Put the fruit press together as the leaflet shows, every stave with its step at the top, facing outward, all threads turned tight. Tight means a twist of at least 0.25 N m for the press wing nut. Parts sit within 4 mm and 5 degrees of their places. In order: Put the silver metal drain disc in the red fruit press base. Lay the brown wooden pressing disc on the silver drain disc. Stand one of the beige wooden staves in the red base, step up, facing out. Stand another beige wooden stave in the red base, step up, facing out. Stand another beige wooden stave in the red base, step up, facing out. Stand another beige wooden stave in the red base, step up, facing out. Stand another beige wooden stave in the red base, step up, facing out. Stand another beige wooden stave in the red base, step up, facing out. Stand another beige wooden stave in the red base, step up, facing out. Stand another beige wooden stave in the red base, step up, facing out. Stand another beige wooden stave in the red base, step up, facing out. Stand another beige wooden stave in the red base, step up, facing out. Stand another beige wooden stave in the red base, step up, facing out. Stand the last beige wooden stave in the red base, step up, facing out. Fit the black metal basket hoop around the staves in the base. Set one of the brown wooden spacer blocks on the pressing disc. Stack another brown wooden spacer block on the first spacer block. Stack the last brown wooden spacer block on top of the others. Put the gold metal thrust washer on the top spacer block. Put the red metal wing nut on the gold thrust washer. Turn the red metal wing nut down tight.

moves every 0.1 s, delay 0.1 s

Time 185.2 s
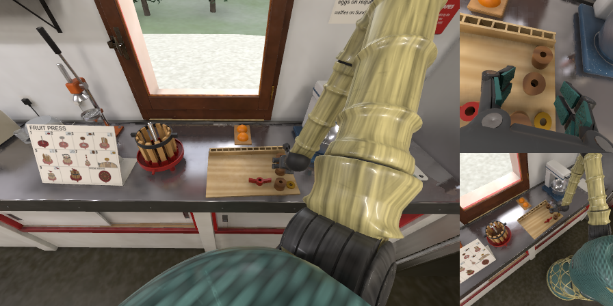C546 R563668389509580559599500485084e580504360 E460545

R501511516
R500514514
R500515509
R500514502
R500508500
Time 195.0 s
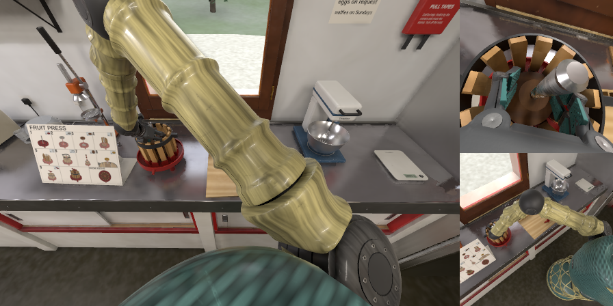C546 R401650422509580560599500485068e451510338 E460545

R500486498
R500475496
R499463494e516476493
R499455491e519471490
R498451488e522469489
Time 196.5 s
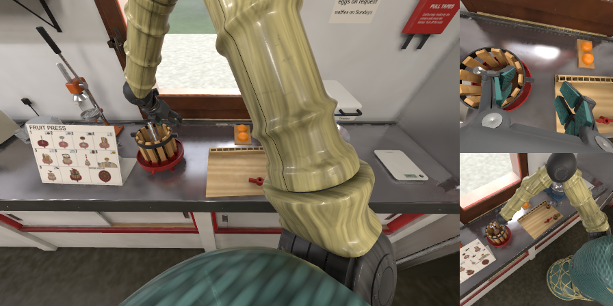C546 R434620412511587548597500476084e490479336 E460545

R559519501494504501500e534497516
R559519501493504501500e537499518
R559519501493505502500e540501518
R559519501493505502500e541503518
R559519500494505501500e543505518
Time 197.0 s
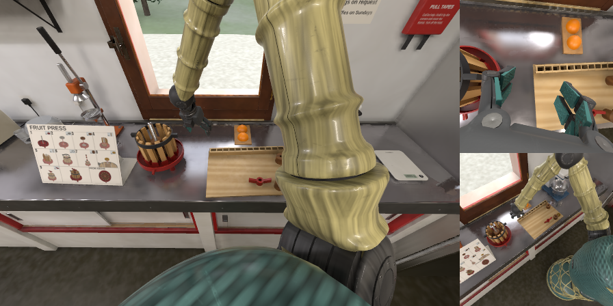C546 R467631413511593536595501468084e511479345 E460545

R558518500494505501500e545506517
R558518500494505502500e547508516
R559518501494504502500e550510516
R559519501494504502500e552512515
R558519501494505502500e554514512
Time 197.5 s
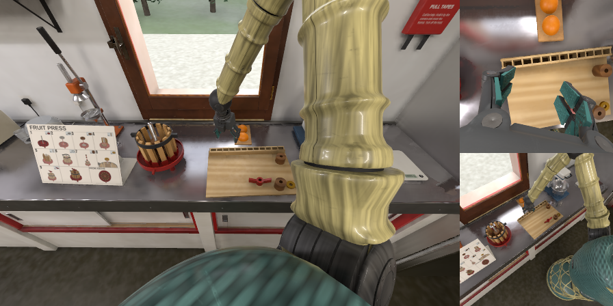C546 R500642413510597524592501460084e539484353 E460545

R558519500494505502500e557517510
R558518500494505502500e559518507
R559518501494505502500e559520504
R559518501494504502500e559522500
R558518501494504502500e559523497
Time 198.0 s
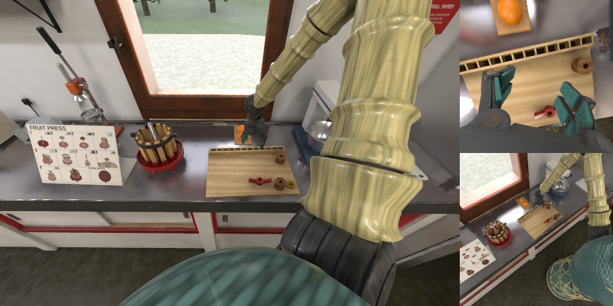C546 R533652413506599512588500453084e573495356 E460545

R558518500495505503500e554523495
R558518500495505503500e534515495
R556518500495504502500e518510498
R546516501496503501500e510509501
R531515500497503501500e507510504
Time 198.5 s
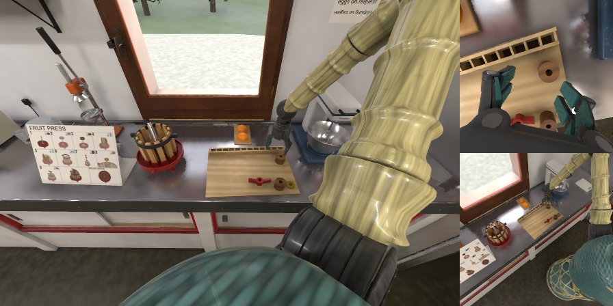C546 R563663413500600501584501446084e592504353 E460545

R516514500
R506513500
R500510499
R499506499
R499503499
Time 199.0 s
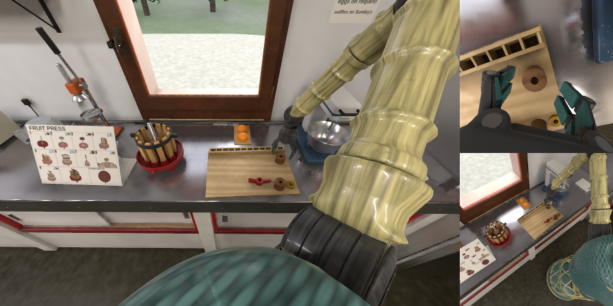C546 R567670413500600500583500445084e593508356 E460545

R499500499500500500500
hold
R500500500
hold
hold
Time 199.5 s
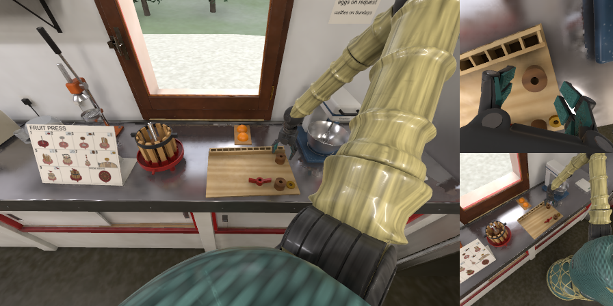C546 R568670413500600500583500445084e594509356 E460545

hold
hold
hold
hold
R499499499
hold
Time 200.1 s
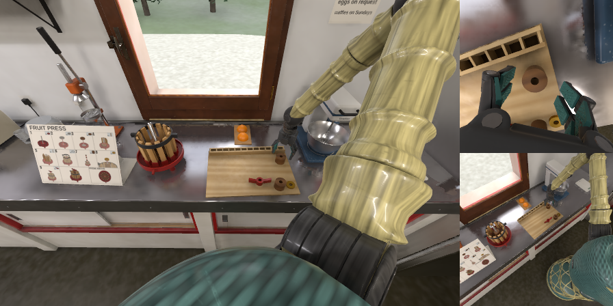C546 R568670413500600500583500445084e594509357 E460545

hold
R498504500500500500488
R497509500
R498513500e494508509
R499515500
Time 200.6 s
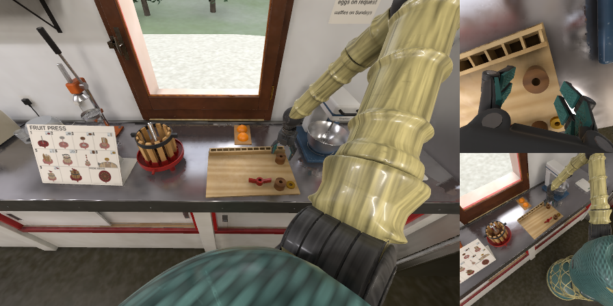C546 R567673414500600500583500445084e592511359 E460545

R499513500
R499510499
R500505499
hold
R499499499
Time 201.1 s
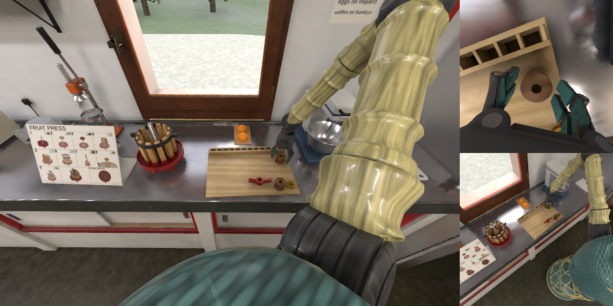C546 R567679414500600500583500444072e592515362 E460545

R499499499500500500460
R499499499500500500460
R500499499500500500460
R500499499500500500490
R499499500500500500490
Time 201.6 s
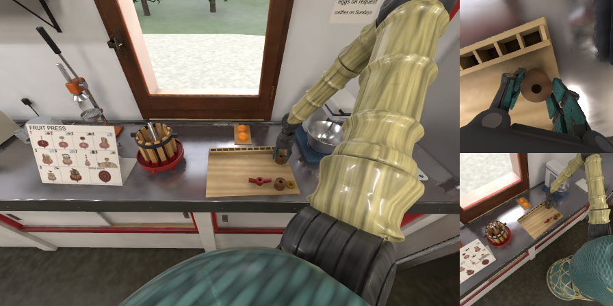C546 R567679413500600500583500444051e592515361 E460545

R499499500500500500490
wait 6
R500500500
hold
hold
R500492499
R499482499
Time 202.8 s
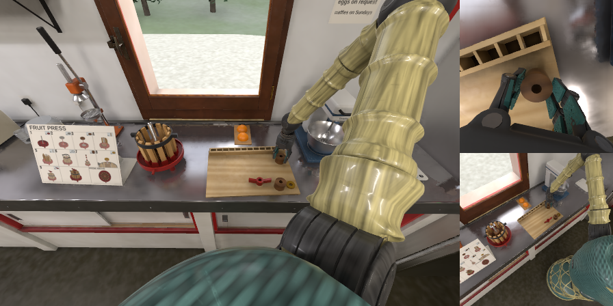C546 R567678414500600500583500444051e592514361 E460545

R496471499e499480487
R489465499
R471468500
R454475500
R444478501e468486506
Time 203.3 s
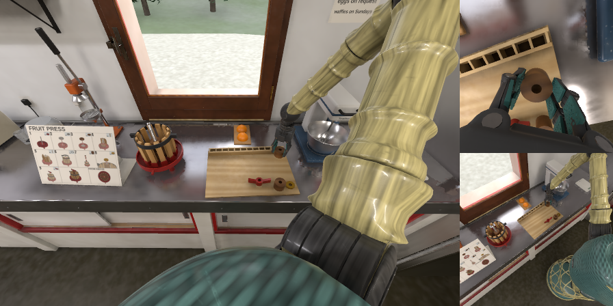C546 R557664413500600500583500444051e584503355 E460545

R441479500e467488506
R442479500e471491505
R444479500e474493504
R444480502e474493504
R445481504
